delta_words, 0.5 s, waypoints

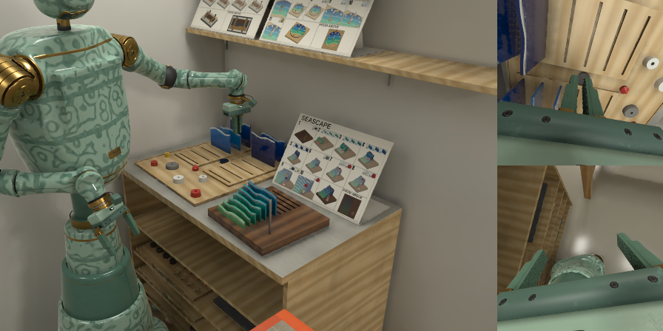R -372 783 1163, 46 87 -18, -36 0 -93, 110. L -44 657 1794, 1 100 -1, -78 0 -63, 9. Base. Camera 1707, 0 41 91, 100 -1 0

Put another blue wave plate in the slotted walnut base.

R right 0 tipaway 0 L left 42 down 26 away 195 tipaway 0 open 1
